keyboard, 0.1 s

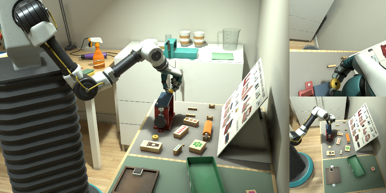R 94 591 1351, 0 100 -1, 84 0 55, 19, tips 15 30 124, 24 63 125, 6 63 125, -10 40 61, -21 40 55. Base. Camera 728, -2 42 91, 100 4 0

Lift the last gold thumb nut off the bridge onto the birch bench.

> r1 w1 q3 x15 thumb 1 5 -2 index 0 -2 -1 middle 0 -1 0
